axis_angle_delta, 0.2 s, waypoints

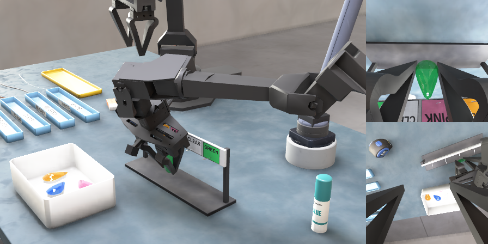R 322 -148 1052, 0 -3 -100, 7 100 -3, 66. L 314 -27 856, -40 -14 -90, 19 -98 7, 28. Camera 691 732 1292, -44 -81 -38, -88 48 -1

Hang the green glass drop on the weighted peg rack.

right position: 0.0 0.0 0.0; rotation: 0.54 0.83 -0.15 0.1
left position: 0.7 2.8 1.1; rotation: -0.76 -0.41 0.50 0.6; gripper: 2.4
